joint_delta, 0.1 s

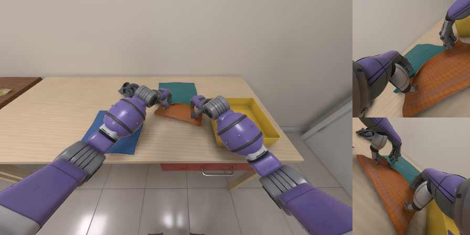R joints 58 22 -34 95 14 -60 26, 626 -96 841, 27 6 -96, 94 21 27, 45, tips 15 17 124, 21 77 125, 4 77 125, -13 78 122. L joints 71 17 -42 76 24 -50 19, 682 52 843, 26 -9 -96, -91 32 -27, 45, tips 15 -17 124, 21 -77 125, 4 -77 125, -12 -77 122. Torso joints 412. Base. Head 0 48. Camera 172 0 1290, 67 0 -74, 0 -100 0

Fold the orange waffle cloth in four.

R494498499489495516500499t500500500i500500500m500500500r500500500 L492495498486494518498499i500501500m501500500r500500500 B500500500
